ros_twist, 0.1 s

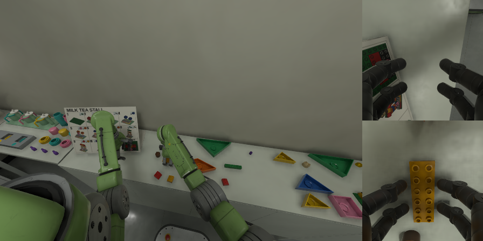R 470 152 15, 0 0 -100, -100 -2 0, 38, tips 18 -27 146, 18 26 146, -18 27 147, -18 -27 147. L 410 396 115, 1 0 -100, -100 0 -1, 42, tips 19 29 146, 18 -29 146, -18 -29 146, -18 29 147. Base. Camera 114 17 714, 71 13 -70, 18 -98 0

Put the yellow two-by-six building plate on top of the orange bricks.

right_twist: {linear: {x: 0.000, y: 0.000, z: 0.000}, angular: {x: 0.00, y: 0.00, z: 0.00}}
right_gripper: {position: 0.038}
right_thumb: {thumb_x: 0.000, thumb_y: 0.000, thumb_z: 0.000}
right_index: {index_x: 0.000, index_y: 0.000, index_z: 0.000}
right_middle: {middle_x: 0.000, middle_y: 0.000, middle_z: 0.000}
right_ring: {ring_x: 0.000, ring_y: 0.000, ring_z: 0.000}
left_twist: {linear: {x: 0.000, y: 0.000, z: 0.000}, angular: {x: 0.00, y: 0.00, z: 0.00}}
left_gripper: {position: 0.042}
left_thumb: {thumb_x: 0.000, thumb_y: 0.000, thumb_z: 0.000}
left_index: {index_x: 0.000, index_y: 0.000, index_z: 0.000}
left_middle: {middle_x: 0.000, middle_y: 0.000, middle_z: 0.000}
left_ring: {ring_x: 0.000, ring_y: 0.000, ring_z: 0.000}
cmd_vel: {linear: {x: 0.000, y: 0.000}, angular: {z: 0.00}}
